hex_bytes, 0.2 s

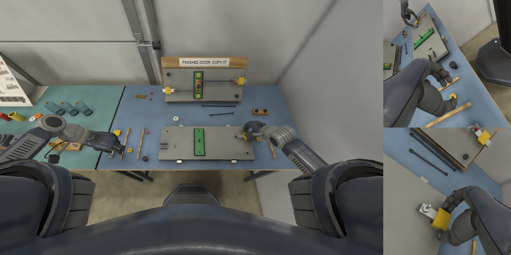R 303 629 315, -3 100 0, -2 0 100, 46, tips 15 16 125, 24 77 126, 7 77 125, -10 42 57, -22 41 52. L -359 584 204, 0 100 0, -100 0 0, 32, tips 15 -24 124, 24 -70 125, 6 -70 125, -10 -40 66, -22 -39 60. Base. Head 0 60. Camera 692, 0 87 50, 100 0 0

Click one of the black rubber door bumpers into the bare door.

80E80177B8008008007BB80580D8008008008007FF7F48008017FC82D8057F9819800800800800800800AAF800800800800800800800800800800800800800800800800800800800800
